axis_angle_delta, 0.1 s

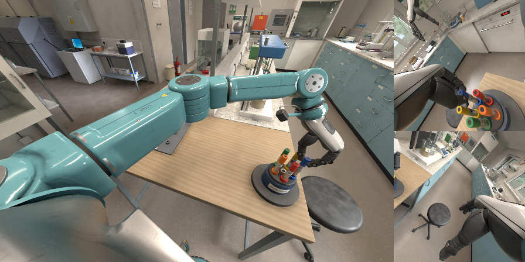R 415 -419 315, 0 0 -100, 100 0 0, 96, tips 15 -12 123, 21 106 124, 4 106 125. L 504 -91 187, 0 0 -100, 17 98 0, 8, tips 15 -35 124, 24 -58 126, 6 -57 125. Base. Head 34 42. Camera 123 47 515, 62 42 -67, 56 -83 0

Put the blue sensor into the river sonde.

left position: 0.0 0.0 -0.8; gripper: 0.0; thumb: 0.1 -1.1 -0.3; index: -0.1 0.7 -0.2; middle: 0.0 0.5 -0.2
head: -0.1 0.0
